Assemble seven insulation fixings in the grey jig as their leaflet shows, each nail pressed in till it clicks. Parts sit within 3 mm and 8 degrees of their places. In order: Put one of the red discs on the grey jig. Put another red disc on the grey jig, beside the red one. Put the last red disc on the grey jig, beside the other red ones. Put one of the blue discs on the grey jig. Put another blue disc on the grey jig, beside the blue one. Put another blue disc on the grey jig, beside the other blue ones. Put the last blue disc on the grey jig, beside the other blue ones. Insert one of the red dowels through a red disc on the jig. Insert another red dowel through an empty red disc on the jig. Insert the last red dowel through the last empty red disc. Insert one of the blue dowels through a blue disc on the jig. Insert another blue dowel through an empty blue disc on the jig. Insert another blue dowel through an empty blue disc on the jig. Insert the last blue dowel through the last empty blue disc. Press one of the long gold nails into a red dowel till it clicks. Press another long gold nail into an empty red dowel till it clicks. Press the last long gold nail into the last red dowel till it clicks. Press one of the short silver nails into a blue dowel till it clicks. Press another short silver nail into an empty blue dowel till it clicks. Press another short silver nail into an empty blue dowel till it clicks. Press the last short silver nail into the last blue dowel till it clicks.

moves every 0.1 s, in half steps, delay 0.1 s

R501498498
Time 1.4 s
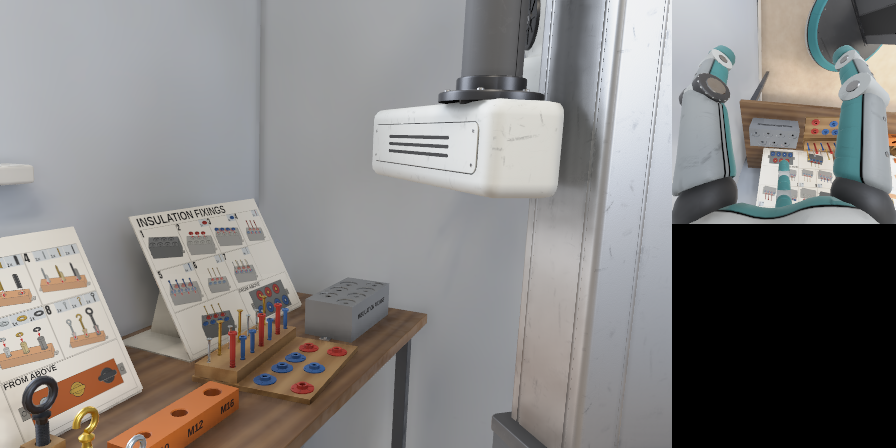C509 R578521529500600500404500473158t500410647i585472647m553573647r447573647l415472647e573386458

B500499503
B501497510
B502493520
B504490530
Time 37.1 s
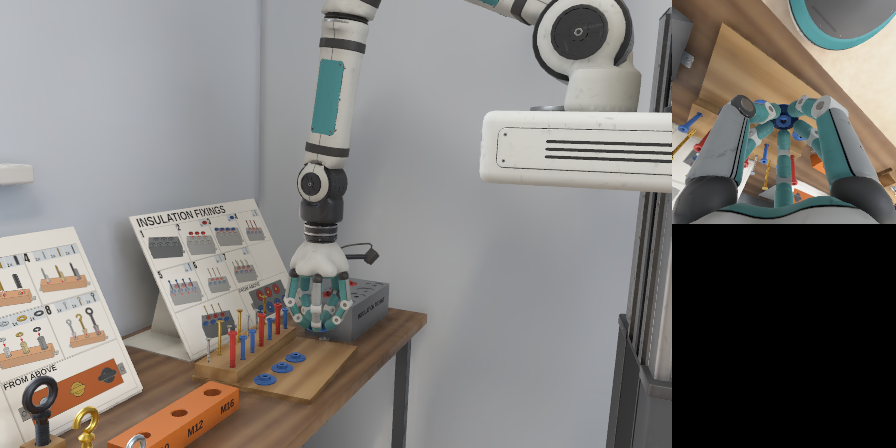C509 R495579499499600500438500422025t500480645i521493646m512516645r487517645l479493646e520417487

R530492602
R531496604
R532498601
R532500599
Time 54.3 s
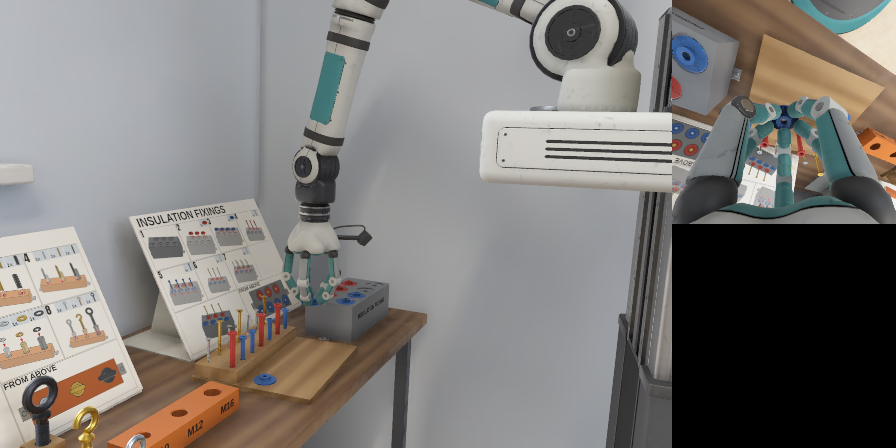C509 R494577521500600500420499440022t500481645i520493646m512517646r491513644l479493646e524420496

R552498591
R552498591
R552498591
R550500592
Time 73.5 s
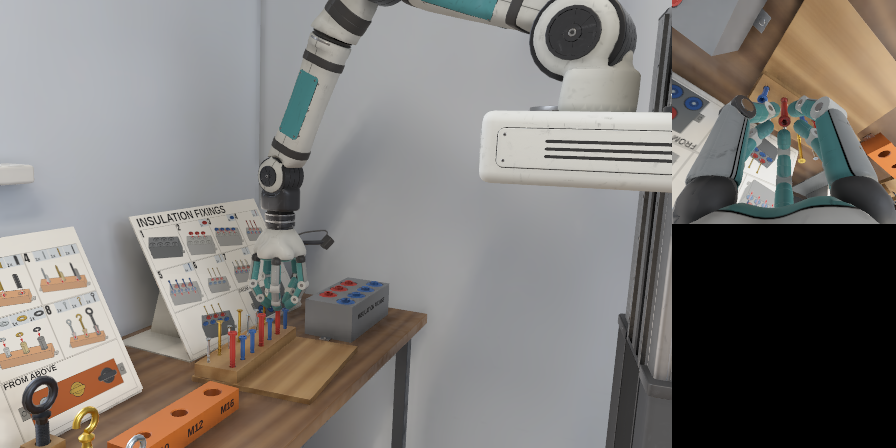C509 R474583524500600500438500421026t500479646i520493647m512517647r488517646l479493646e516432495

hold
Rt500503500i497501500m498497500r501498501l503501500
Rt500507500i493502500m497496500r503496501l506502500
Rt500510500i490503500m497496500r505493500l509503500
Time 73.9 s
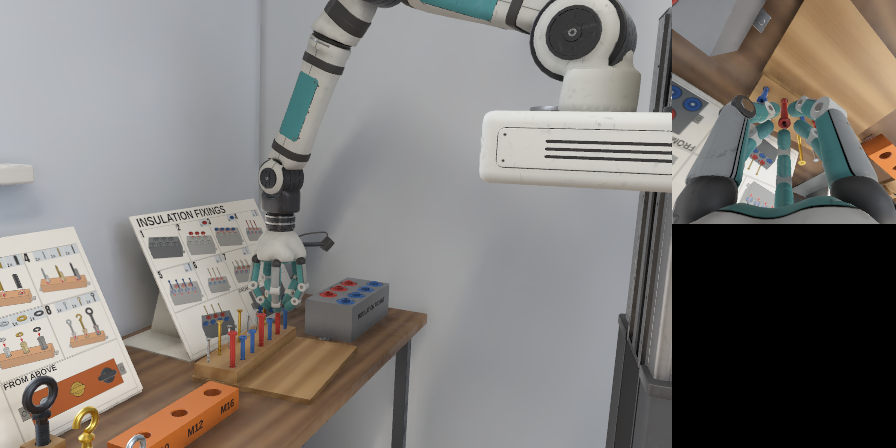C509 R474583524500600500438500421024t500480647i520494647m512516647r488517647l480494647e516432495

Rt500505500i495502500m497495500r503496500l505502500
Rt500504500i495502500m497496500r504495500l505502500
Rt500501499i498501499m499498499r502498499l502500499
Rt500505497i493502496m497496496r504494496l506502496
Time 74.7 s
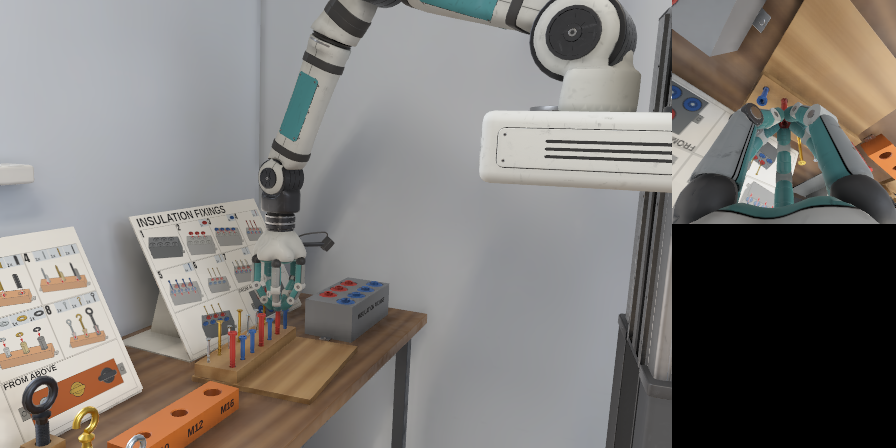C509 R474583524500600500438500421011t500488646i512496647m508511646r492511647l488496646e516432495

R502482499
R502468499
R502452499
R503436501
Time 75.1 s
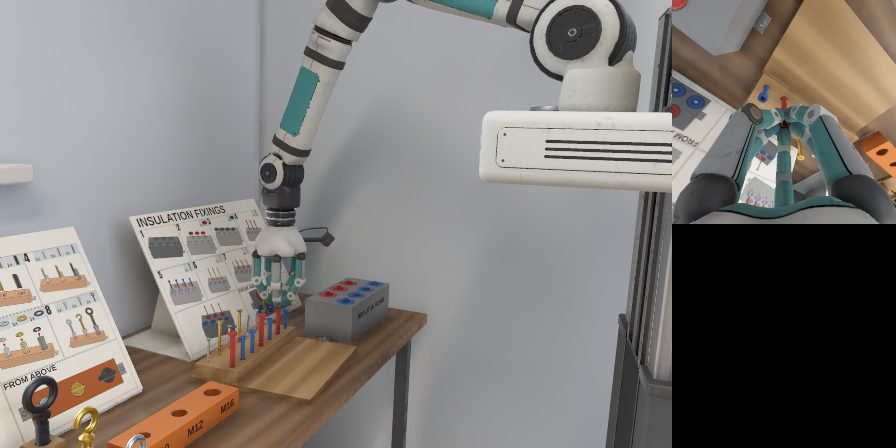C509 R474578524500600500438500421011t500488646i512496646m508512646r492511646l488496646e518427494

R503420501
R503408503
R507402506
R518420525499502498500
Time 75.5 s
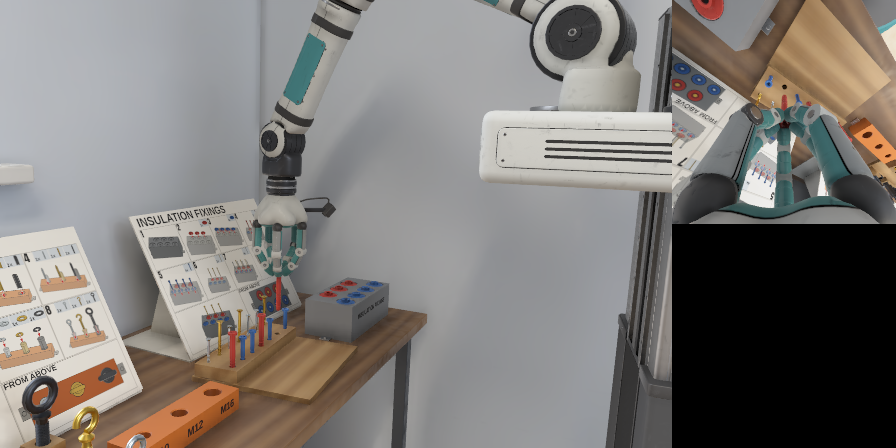C509 R474560524499600500438500421011t500488646i512496646m508512646r492511646l488496646e525413489

R537454557499504498500
R550482581500506500500
R556494590500506500500
R558498589500504500500
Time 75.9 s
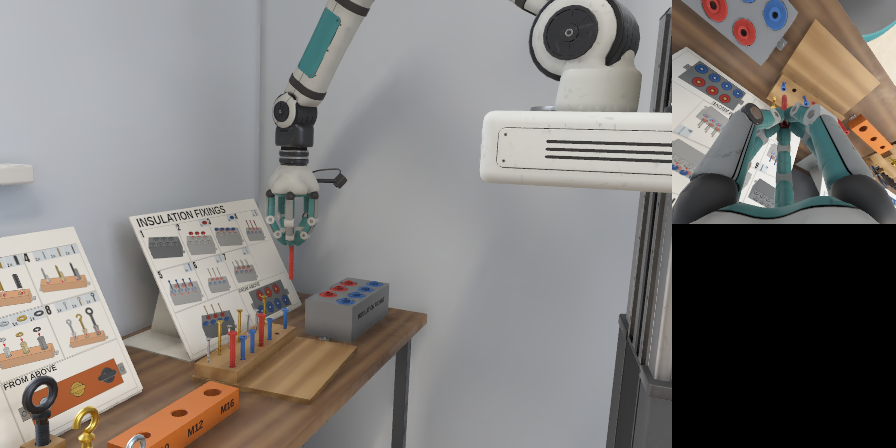C509 R481552535500600500436500423011t500488646i512496646m508512646r492511646l488496646e530410493

R557498587500504500500
R556498586500504500500
R556498586502504499500
R556500586502504499500
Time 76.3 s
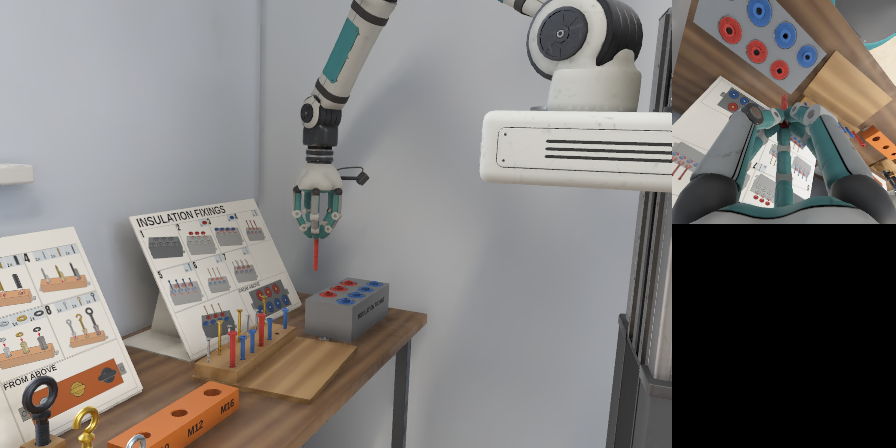C509 R495551557499600499433499426011t500488646i512496646m508512646r492511646l488496646e539414505

R554498584500504500500
R550498575500504500500
R543498563
R533500547
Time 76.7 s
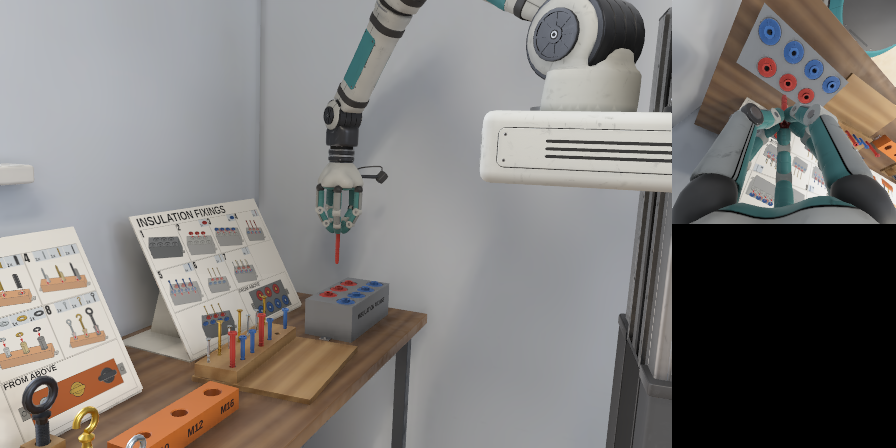C509 R506552575499600499431499428011t500488646i512496646m508512646r492511646l488496646e545419513

R521502533
R512502519502500499500
R507500506
hold
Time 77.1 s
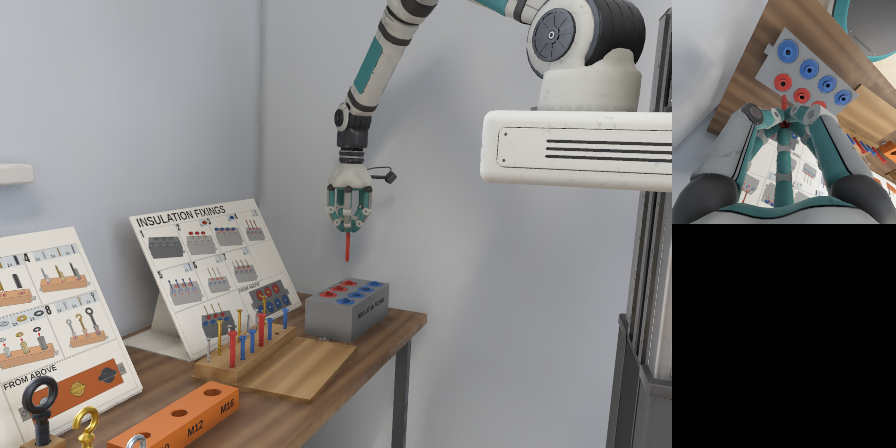C509 R510552582500600500431500427011t500488646i512496646m508512646r492511646l488496646e546421515

hold
hold
hold
Rm494492495r508489492l511502494
hold
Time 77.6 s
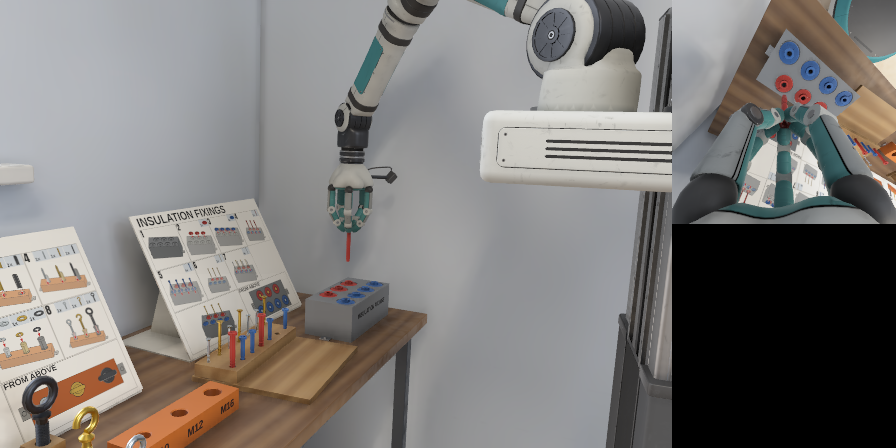C509 R510552582500600500431500428011t500488646i512496646m508512646r492511646l488496646e546421515

R499496496
hold
hold
Ri488503493m495492495l510504494
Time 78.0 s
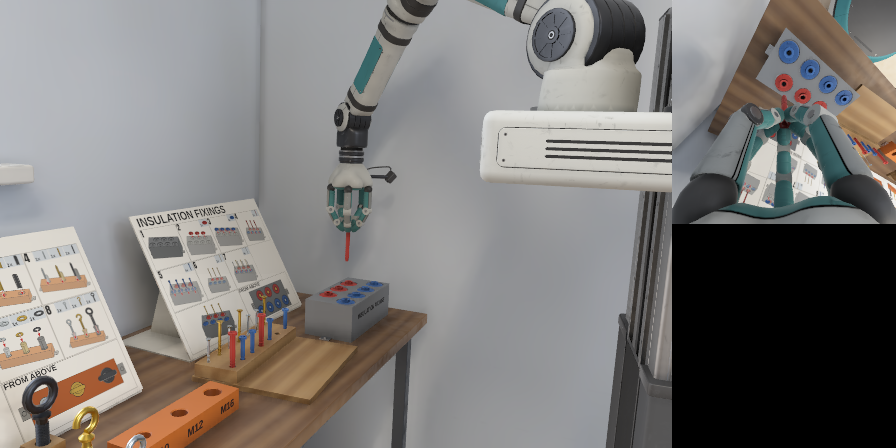C509 R510552581500600500431500428011t500488646i512496646m508512646r492511646l488495646e546421515

hold
R504500499
R506512500
R508526499
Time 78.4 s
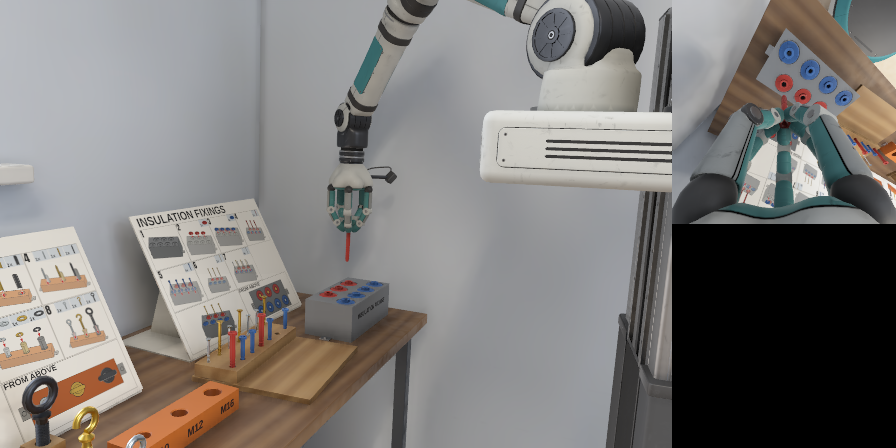C509 R510553582500600500431500428011t500488646i512495646m509511646r492511646l488496646e546422516

R510538498
R510544498
R506538500
R502528499
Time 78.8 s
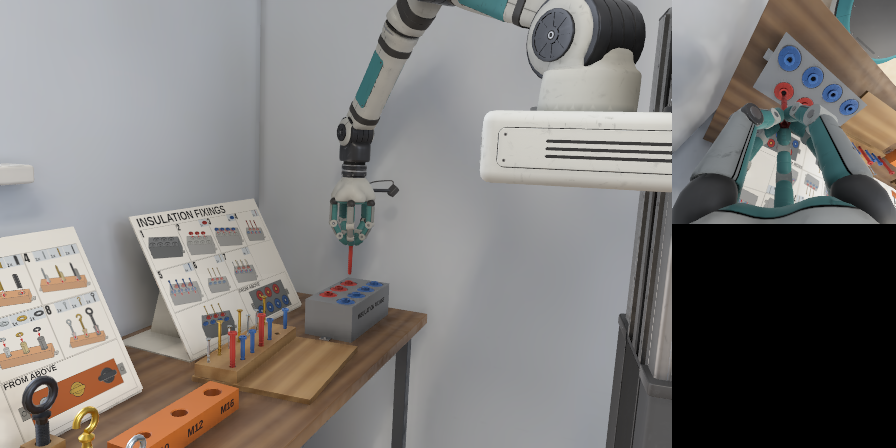C509 R512562582500600500431500428011t500488646i512495646m509511646r492511646l488496646e546427519

R501522497
R500520496
R501530497
R499542498
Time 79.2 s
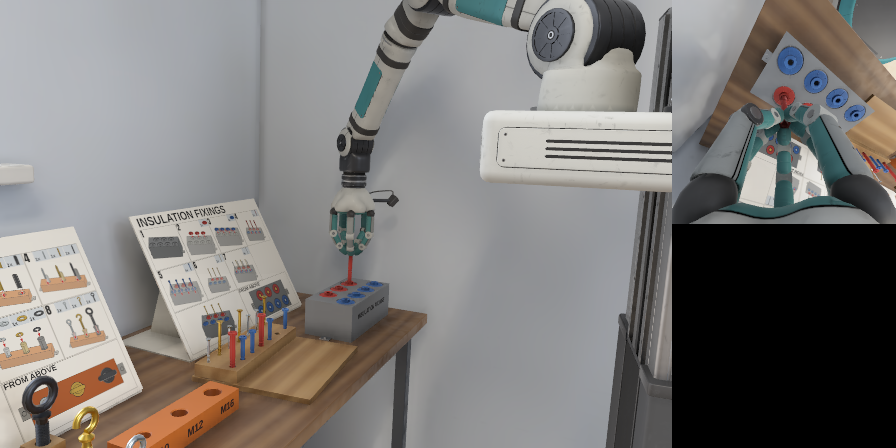C509 R512567582500600500431500428011t500488646i512495646m509511646r492511646l488496646e545430520

R499554498
R499560496
R499554496
R499540498
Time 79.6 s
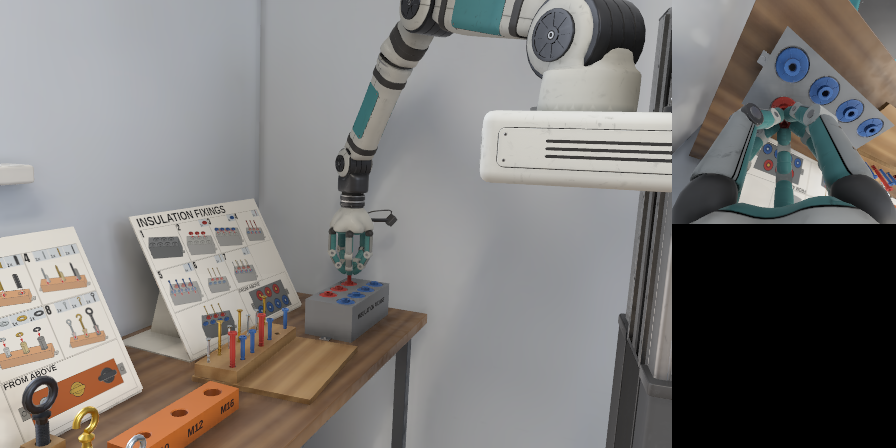C509 R511581582500600500431500428011t500488646i512495646m509511646r492511646l488496646e543441523

R499520498
R501504497i488504493m494493495r506489493l510502495
hold
hold
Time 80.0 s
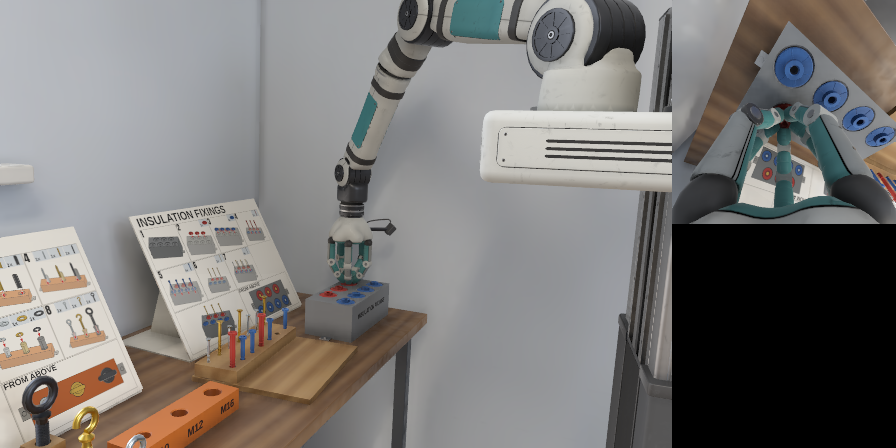C509 R511584582500600500431500428011t500488646i512496646m508511646r491511646l488496646e542443523

hold
hold
Rt500504498i494502497m497496498r504495497l505502497
Rt500501500i499500500m500499500r501500500l500501500
Rt500499500i501500500m500501500r500501500l499500500
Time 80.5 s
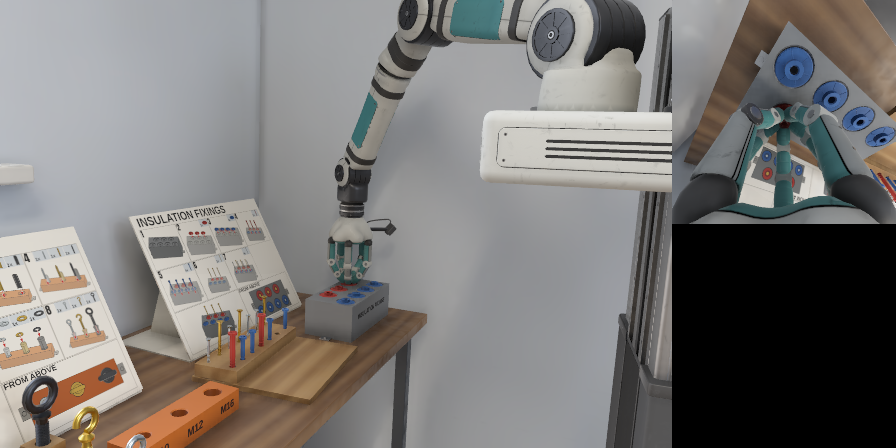C509 R511584582500600500431500428011t500488646i512496647m508512646r491511646l487496646e542443523

Rm500501500r499500500
Rt500499499i501500499m500501499r499500499l499499499
Rt500499499m501501499r499500499
Rt500494500i505498500m503504500r497504500l495498500
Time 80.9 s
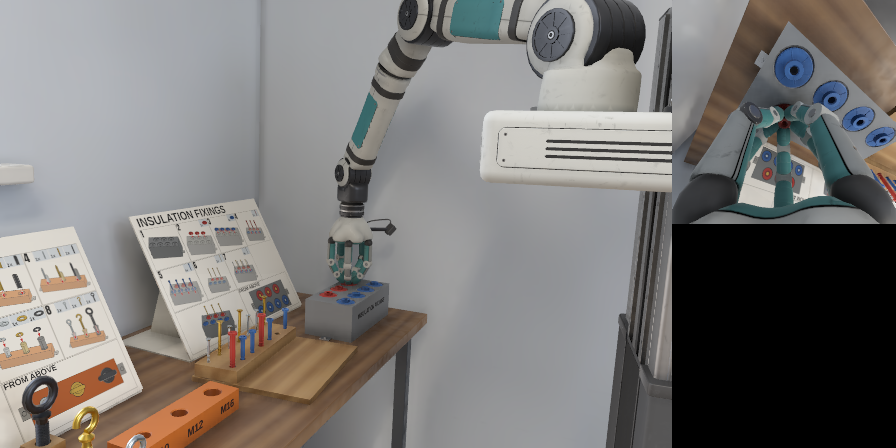C509 R511584582500600500431500428014t500486646i514495647m509513646r490512647l486495646e542443523

Rt500493500i507498500m504505500r496506500l494498500
Ri506498500r497505500
Rm501501500r499502500
R501486497t500499501m501500501l498500501
